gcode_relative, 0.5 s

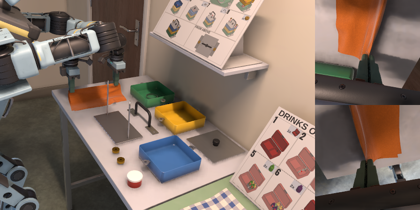R 366 46 64, 0 0 -100, -4 -100 0, 2. L 583 36 65, 0 1 -100, 4 100 1, 2. Base. Camera -51 -1208 711, 52 71 -48, 83 -54 9

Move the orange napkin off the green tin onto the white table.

T1 G91 G1 X2.2 Y45.4 Z-39.5 A0.0 B0.0 C0.0 S5.5
T2 G91 G1 X1.5 Y44.8 Z-38.9 A0.0 B0.0 C0.0 S4.5
